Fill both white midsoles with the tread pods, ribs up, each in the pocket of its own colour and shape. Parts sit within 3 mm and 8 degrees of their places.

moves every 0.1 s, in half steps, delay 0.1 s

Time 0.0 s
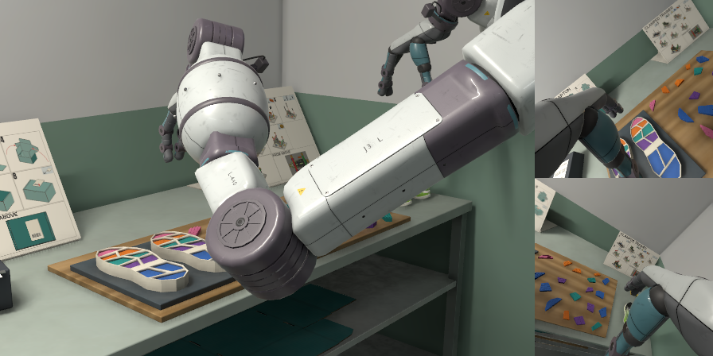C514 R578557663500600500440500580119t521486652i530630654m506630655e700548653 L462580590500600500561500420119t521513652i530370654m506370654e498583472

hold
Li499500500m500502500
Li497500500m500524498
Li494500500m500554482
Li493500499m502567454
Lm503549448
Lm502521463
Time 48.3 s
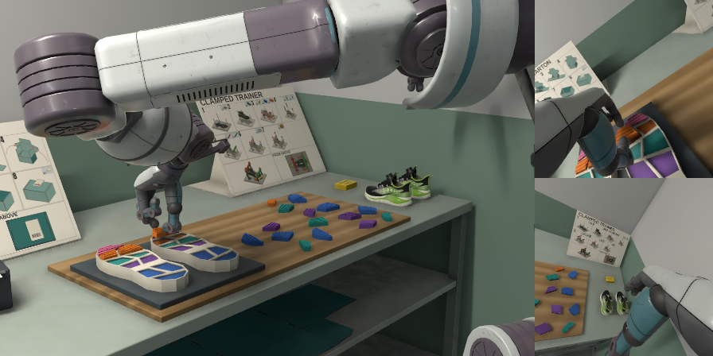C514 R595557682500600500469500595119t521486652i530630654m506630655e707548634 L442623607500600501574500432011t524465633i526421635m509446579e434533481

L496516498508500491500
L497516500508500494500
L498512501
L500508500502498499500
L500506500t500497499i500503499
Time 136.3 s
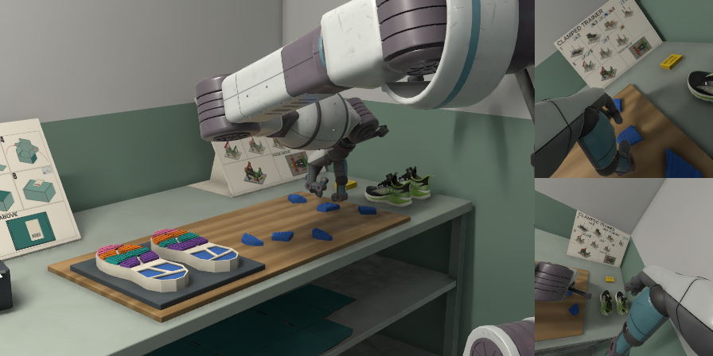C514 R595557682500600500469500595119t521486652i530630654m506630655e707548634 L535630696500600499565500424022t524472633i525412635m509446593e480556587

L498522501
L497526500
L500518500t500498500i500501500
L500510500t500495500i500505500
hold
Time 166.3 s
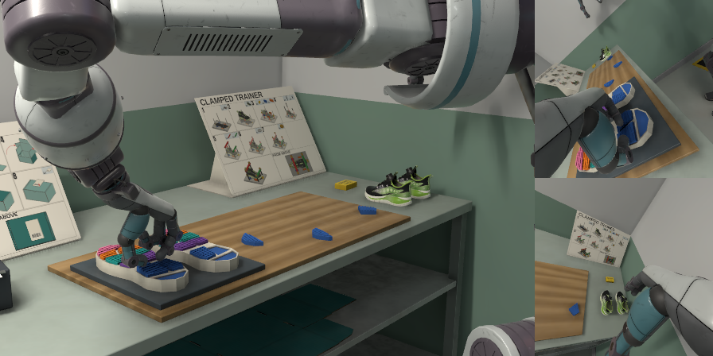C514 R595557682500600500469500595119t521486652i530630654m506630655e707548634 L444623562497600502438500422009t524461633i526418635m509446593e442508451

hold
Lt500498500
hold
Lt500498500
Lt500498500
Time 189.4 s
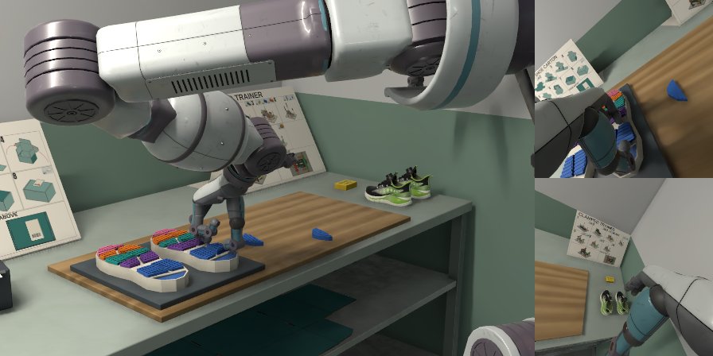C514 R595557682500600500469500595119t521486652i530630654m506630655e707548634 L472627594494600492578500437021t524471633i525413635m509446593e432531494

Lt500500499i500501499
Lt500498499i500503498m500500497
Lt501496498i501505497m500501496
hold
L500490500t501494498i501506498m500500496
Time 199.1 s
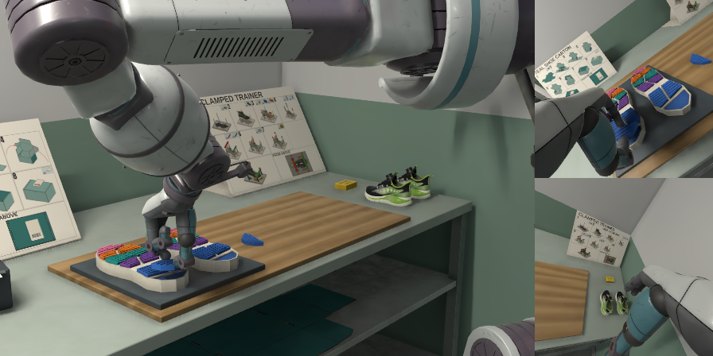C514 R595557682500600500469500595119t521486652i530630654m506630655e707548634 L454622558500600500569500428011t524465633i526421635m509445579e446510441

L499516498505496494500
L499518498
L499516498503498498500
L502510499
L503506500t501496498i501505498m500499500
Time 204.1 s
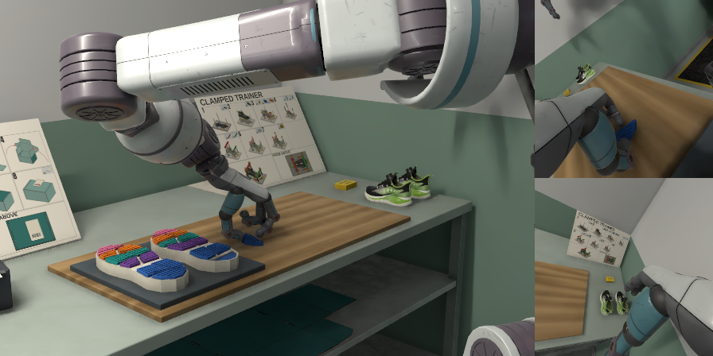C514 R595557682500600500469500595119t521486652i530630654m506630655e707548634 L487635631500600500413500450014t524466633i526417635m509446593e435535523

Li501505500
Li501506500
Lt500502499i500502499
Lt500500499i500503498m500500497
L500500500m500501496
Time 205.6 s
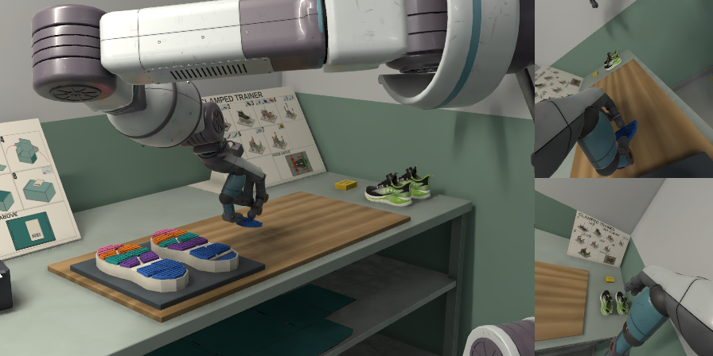C514 R595557682500600500469500595119t521486652i530630654m506630655e707548634 L485621618500600500448500414004t525461632i527427634m509445581e432525500

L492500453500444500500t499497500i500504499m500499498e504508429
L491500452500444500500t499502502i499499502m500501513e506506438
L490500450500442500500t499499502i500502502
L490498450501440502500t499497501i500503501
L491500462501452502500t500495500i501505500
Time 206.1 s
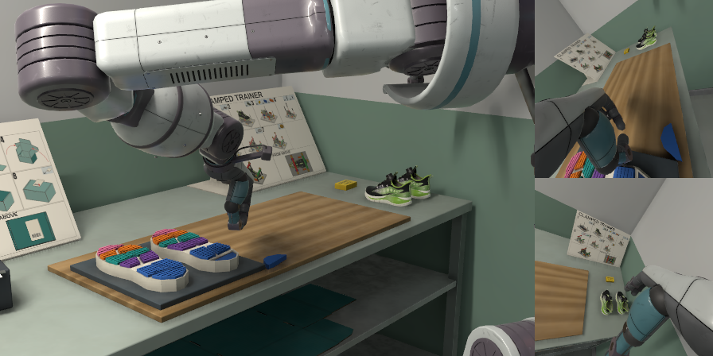C514 R595557682500600500469500595119t521486652i530630654m506630655e707548634 L483621606500600500498500400000t524458633i527430635m509446593e433525484

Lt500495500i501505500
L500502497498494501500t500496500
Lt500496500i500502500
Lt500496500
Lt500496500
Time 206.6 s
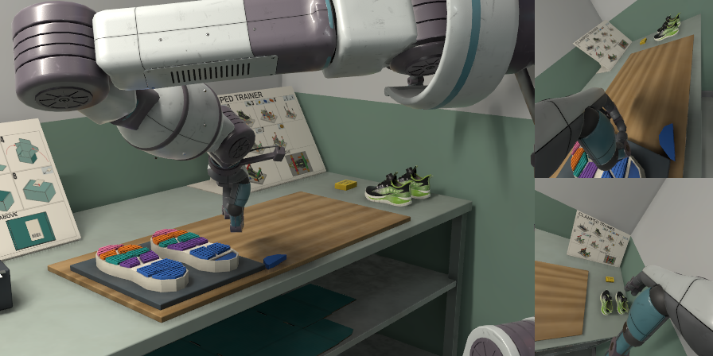C514 R595557682500600500469500595119t521486652i530630654m506630655e707548634 L482621603500600500508500400000t524452633i528434636m509446593e433524483

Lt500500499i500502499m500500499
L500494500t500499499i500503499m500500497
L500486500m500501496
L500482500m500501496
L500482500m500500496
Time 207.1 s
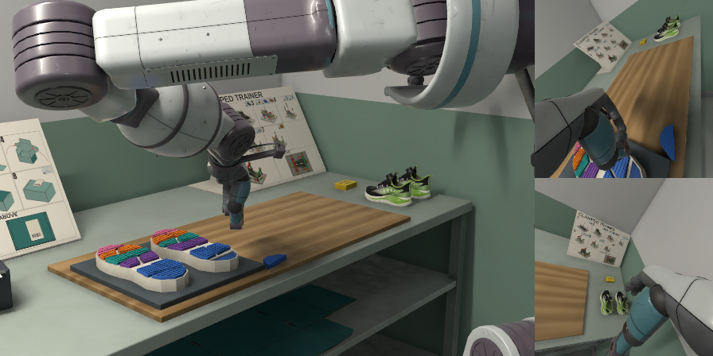C514 R595557682500600500469500595119t521486652i530630654m506630655e707548634 L482619603500600500508500400000t524452633i528435635m509447589e433524482

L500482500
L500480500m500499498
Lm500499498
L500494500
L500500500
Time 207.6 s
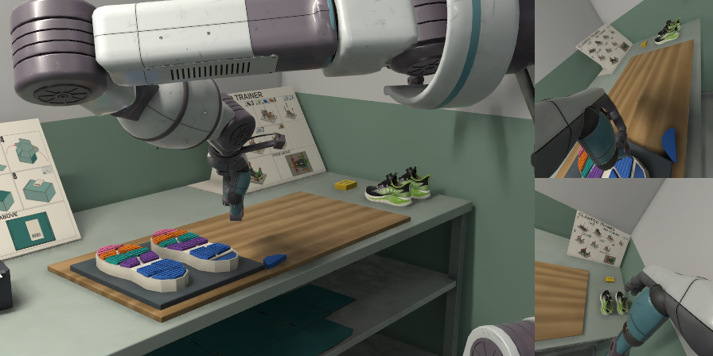C514 R595557682500600500469500595119t521486652i530630654m506630655e707548634 L482615603500600500508500400000t524452633i528435635m509445585e433523481

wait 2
Lt501501502i499497504
Lt500511512i496480516m500500502
Lt498537521i494454520m500500503
Lt498549517i496443511m499500507
Lt498547506i498460501
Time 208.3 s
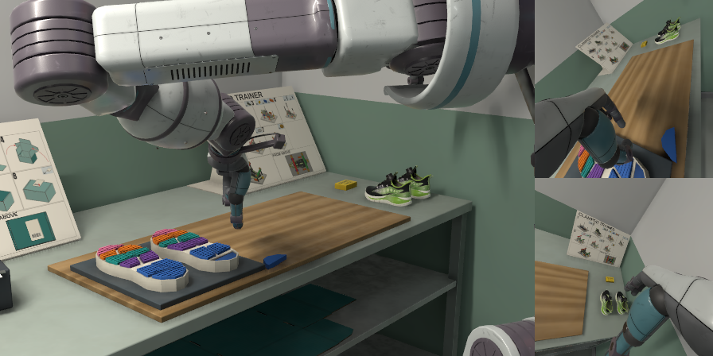C514 R595557682500600500469500595119t521486652i530630654m506630655e707548634 L482615603500600500508500400045t523484654i522392656m509445589e433523481

Lt500527499
Lt500513498i500494499
Lt499506499i500496499
hold
L500500500502500499500t500497501i500506502
L502500499502494489500t500492501i500510502
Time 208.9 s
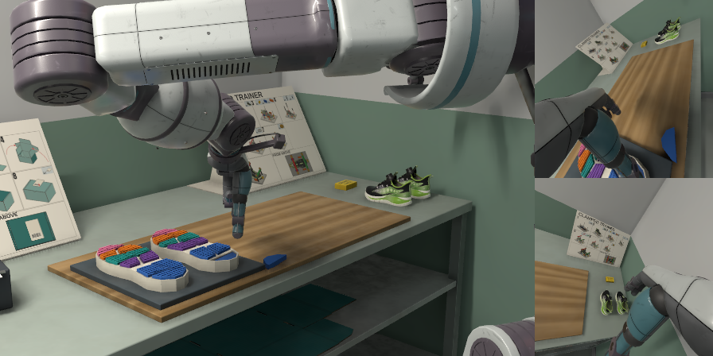C514 R595557682500600500469500595119t521486652i530630654m506630655e707548634 L482615603500600500508500400085t521513652i522371653m508445592e433523481

L504500495503486478500t500489501i500513501
L511500492505474471500t500489500i500512500
L519502486506462468500t500490500i500510500
L527506482508452471500t500490500i500509500
L532508483511446474500t500490500i500510500
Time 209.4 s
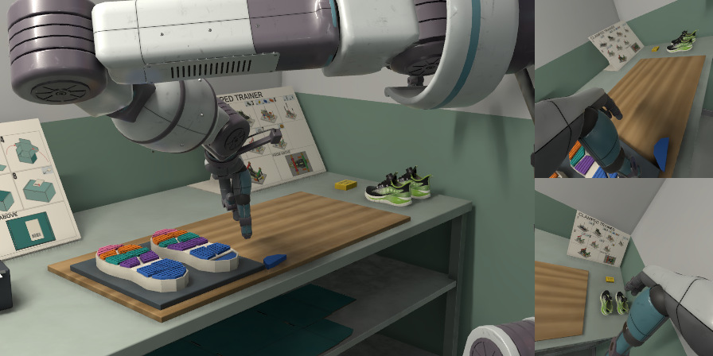C514 R595557682500600500469500595119t521486652i530630654m506630655e707548634 L486615601521598506530500405060t522498653i522390655m508445592e434521476

L537516482513442478500t500489500i500511500
L537530479514442479500t500489500i500511500
L537540479517442480500t500490500i500511500
L533542480520448480500t500490500i501511500
L528538484524454479500t500491500i500505500
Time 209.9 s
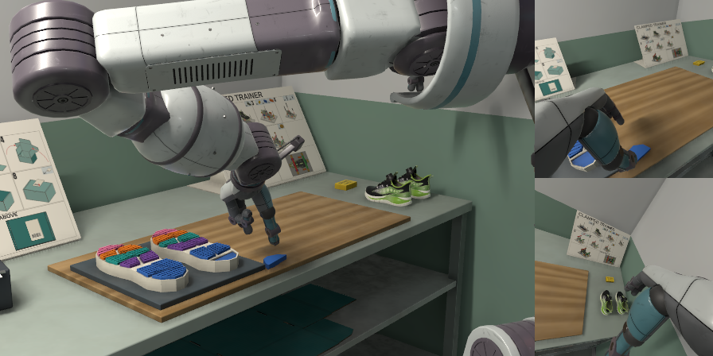C514 R595557682500600500469500595119t521486652i530630654m506630655e707548634 L495622597530590533573500431035t522482653i522406655m508445592e434528479

L520532487526466481500t499491500i500505500
L514524489525478483500t500500499i500504500e502524509
L507514492517490490500t500501500i500502500
Lt500499500i500502500
L501512502t500496500
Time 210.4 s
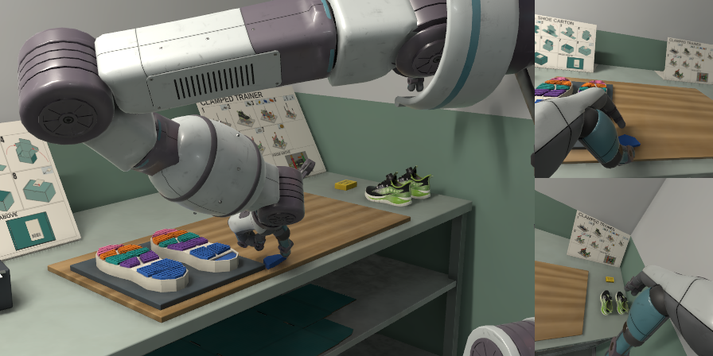C514 R595557682500600500469500595119t521486652i530630654m506630655e707548634 L499627596533577555586500449026t521476653i522413655m508445592e434534480

L501522502t500499500
L500524500t500497499i500504499m500500499
L499520498t500498500i500500499m500500501
L499514498i500499500
L500510500t500501501i500500501m500500501
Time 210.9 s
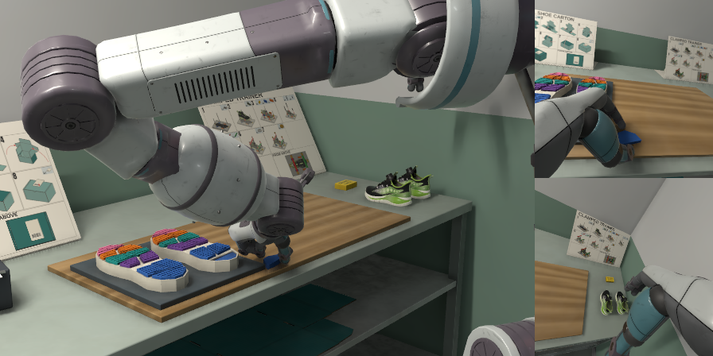C514 R595557682500600500469500595119t521486652i530630654m506630655e707548634 L499632596533577555586500449021t522471653i523415654m508445592e435536482

Lt499498500i500503500
Lt499496500i500505500
Lt499495500i501506500
hold
Lt499495500i501506500
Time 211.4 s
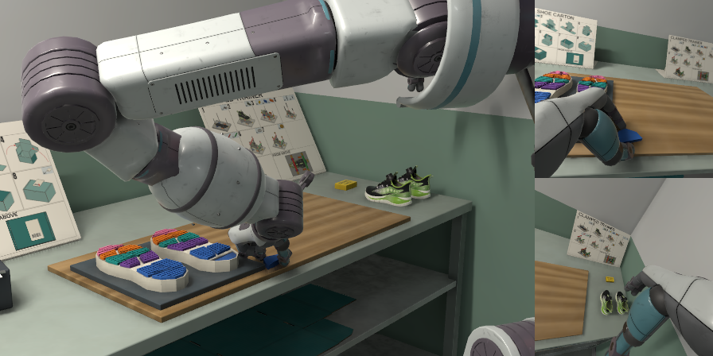C514 R595557682500600500469500595119t521486652i530630654m506630655e707548634 L499632595533577555586500448017t523470653i523418655m508445593e435536482

Lt498495500i500506500
Lt498494500i500506500
Lt499498499i500502499
Lt499494498i501504498m500500499
Lt499491498i501507498m500501496
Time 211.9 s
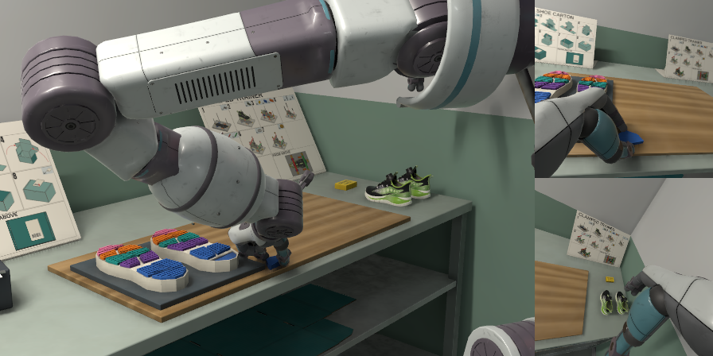C514 R595557682500600500469500595119t521486652i530630654m506630655e707548634 L500632595533577555586500448014t523469654i524423655m508445593e435536482

hold
Lm500500496
Lt500490498m500500496
Lm500500496
Lm500500496
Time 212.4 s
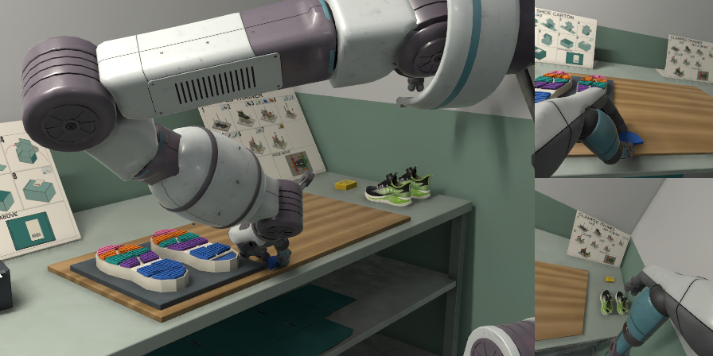C514 R595557682500600500469500595119t521486652i530630654m506630655e707548634 L500632595533577555586500448013t523469654i524425655m508446587e435536482

hold
Lt499490498m500500496
L499498506494498505500
L502494509484498512500m500500496
L504486515470500520500t500492498m500499497
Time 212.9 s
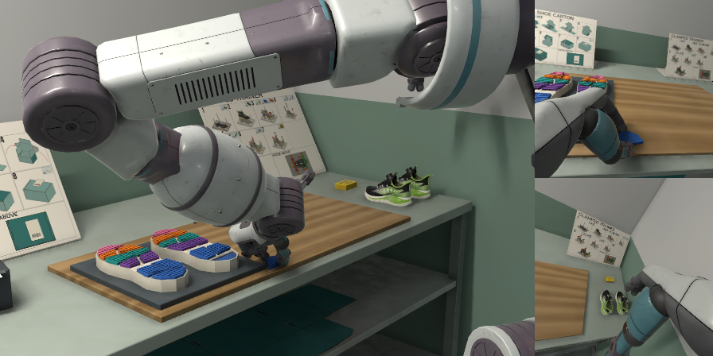C514 R595557682500600500469500595119t521486652i530630654m506630655e707548634 L499632596530580551586500449012t521467653i524424655m508446581e434537484

L508480517457500525500t501493499i501505499m500499499
L513476520447500530500i501506498e498526597
L517480522444500532500t502492499i501507498e504534625
L517482525443502533500e514540645
L518486527441502535500t502492498m500500499e523540656
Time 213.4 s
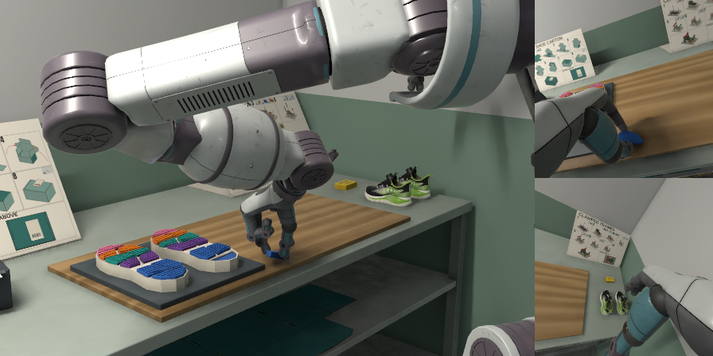C514 R595557682500600500469500595119t521486652i530630654m506630655e707548634 L501627599507599512586500449012t522467654i524424655m508445580e435544508

L518490527441500535500e536540663
L517490530444500535500e547532658
L515496524453500528500e545524626
L513498518467502520500e533492603
L510502510475502514500e525454599
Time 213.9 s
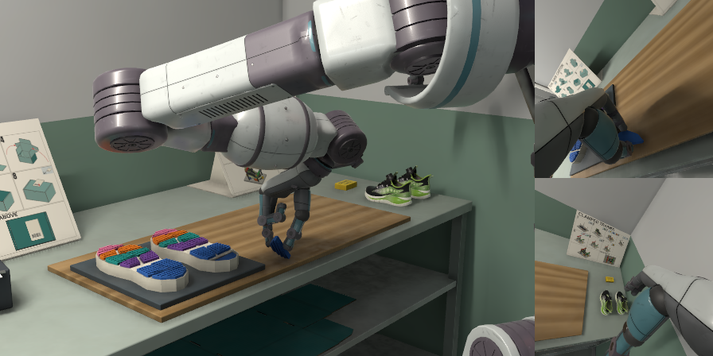C514 R595557683500600500469500595119t521486652i530630654m506630655e707548634 L504626603483594470586500449012t522466653i524423655m508445579e445549542

L507500510478500514500e526432603
L507502512476500515500e534430602
L510506517467500520500e556424623
L514510522457500525500e586416650
L515514526449500529500e612422658
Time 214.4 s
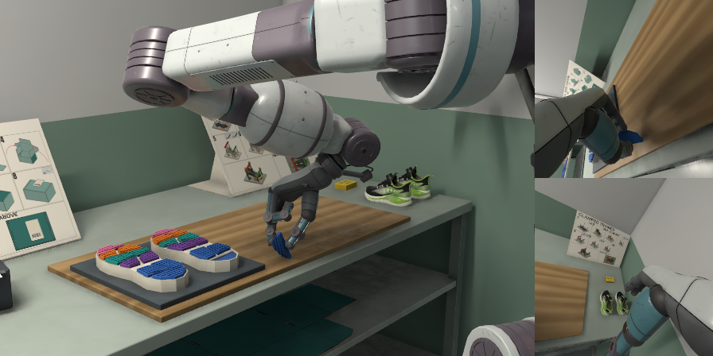C514 R595557682501600500469500595119t521486652i530630654m506630655e707548634 L505626606468579447586500448011t521465653i523422655m508445579e457530573

L515516526449500529500e628440646
L515514524457500525500e620462615
L513512520470500517500t503495500m500499499e591484577
L509510516484500509500e559492545
L508510514e539492528
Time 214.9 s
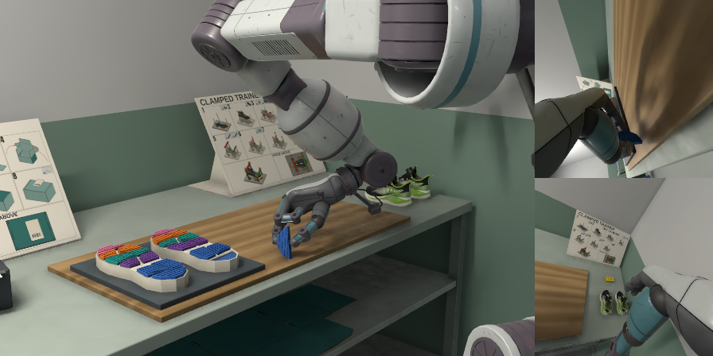C514 R595557682500600500469501595119t521486652i530630654m506630655e707548634 L508627611456550426586500449012t521465653i523422655m508444578e483521598

L510510513e527494519
L508512514t500495499i501506499
L509512516t499496499m500500501
L508514514t498500501i499497502m500502515
L506512508t499505501i499489501m500502511
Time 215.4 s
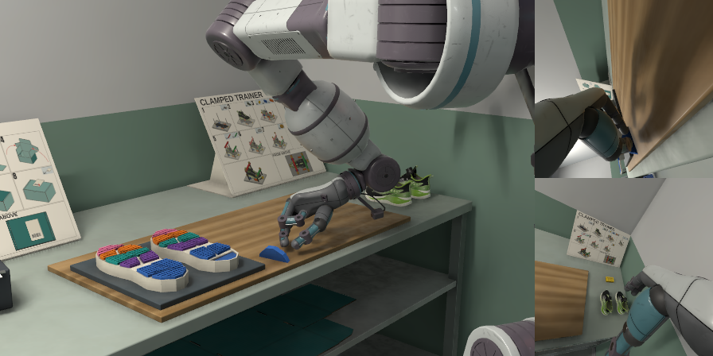C514 R595557682500600500469500595119t521486652i530630654m506630655e707548634 L511630615456550426586500449000t522458652i525430654m509445582e488522602

L502508503t499509501i498486501
Lt500509500i499487500m500500503
Lm500500503
Li499497500
hold
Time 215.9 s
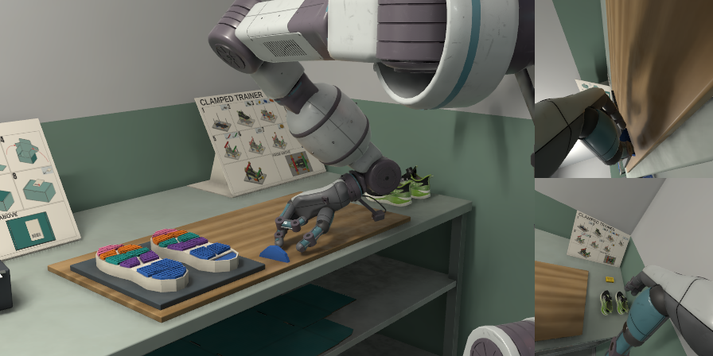C514 R595557682500600500469500595119t521486652i530630654m506630655e707548634 L511631615456550426586500449018t522469653i523414655m509446592e488523602

Lt500501500
hold
L500492500504500499500
L499476498514500492500
L498460497526500485500
L494452492537498477500
L493450490548498471500e409436426
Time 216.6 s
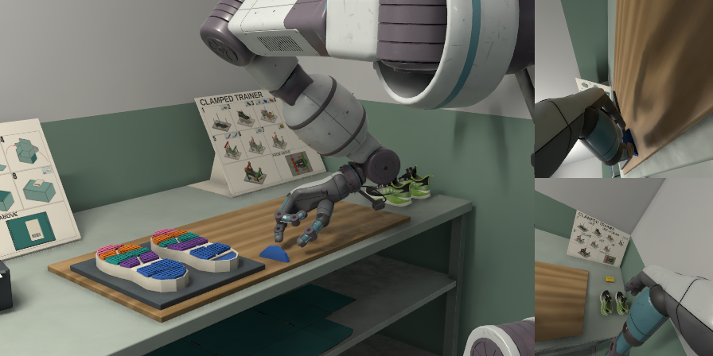C514 R595557683500600500469500595119t521486652i530630654m506630655e707548634 L511626615459563433586500448019t522469653i522414655m509446592e478514596

L492448489556500465500e399436406
L491454484551500469500
L487474477536498478500
L477488470527498482500
L460490457533500480500
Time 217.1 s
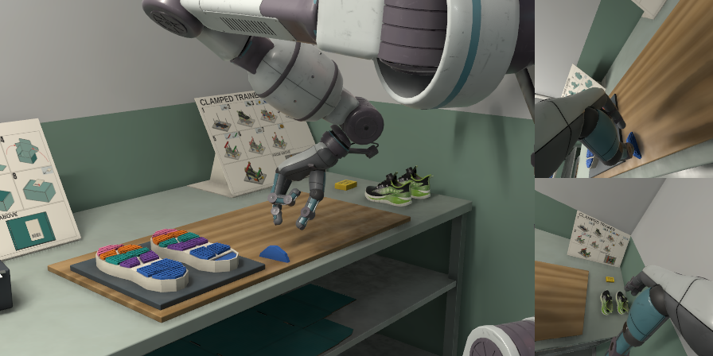C514 R595557682500600500469500595119t521486652i530630654m506630655e707548634 L509617612479591466586500449019t522469653i522414655m509446592e456504573

L452490443539500475500e408498352
L450494437539500475500e414506337
L460494447534500479500e434516350
L473496465525498486500e454524379
L486500481514498492500e474524422
